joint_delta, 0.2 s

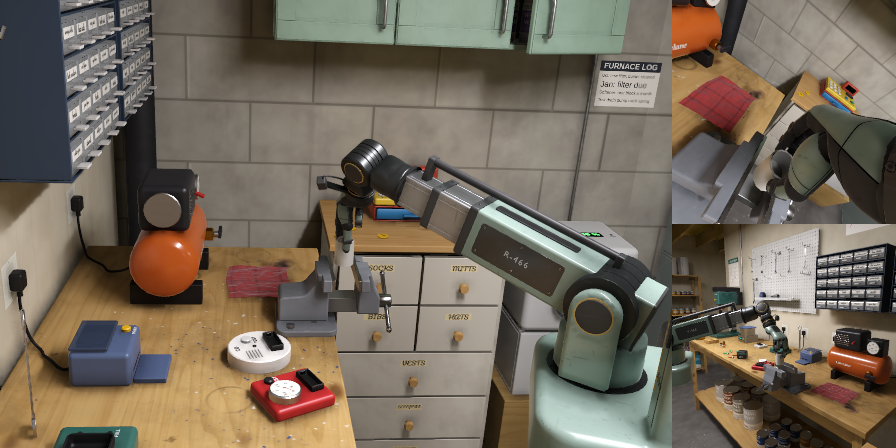R joints 20 106 59 42 -28 -81 48, 556 -262 186, 0 0 -100, 35 -94 0, 33, tips 16 19 124, 24 67 126, 6 66 125, -10 43 56. Torso joints 625. Camera 228 1160 738, 23 -92 -33, -97 -26 5

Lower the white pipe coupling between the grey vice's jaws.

R501490499499500509503485t502523495i499488497m499489496r500500500
